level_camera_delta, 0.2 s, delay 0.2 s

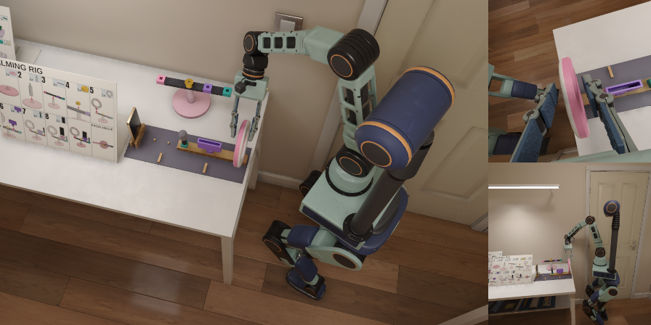R 28 1319 768, -14 81 -57, -97 -1 23, 43. Base. Camera 1511, 2 89 45, 100 -2 0

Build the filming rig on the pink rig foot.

R500502500500501500466 B500500500
